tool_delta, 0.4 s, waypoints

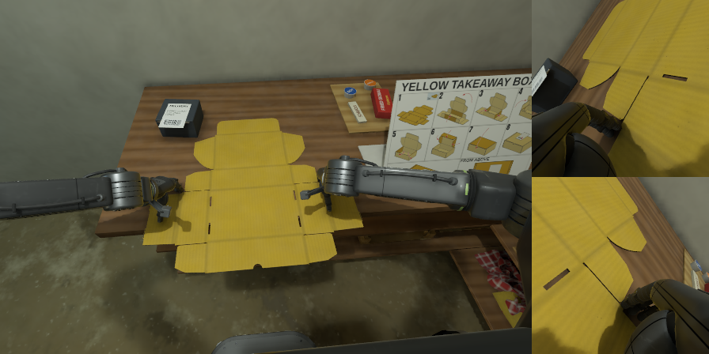R 163 584 378, 17 98 -7, -7 8 99, 81, tips 13 -10 103, 17 89 104, 3 90 105, -11 90 102, -24 88 86. L -258 583 344, -12 99 -5, -25 -8 -97, 81, tips 13 11 103, 20 -89 104, 6 -90 105, -8 -33 56, -17 -32 51. Base. Head -5 53. Camera 1419, 0 80 60, 100 0 0

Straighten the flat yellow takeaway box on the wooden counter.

R494487461498502491500t500500500i501500500m500499500 L482486470501514501500t500500500i501501500m498502501r500500500l500500500 B500500500
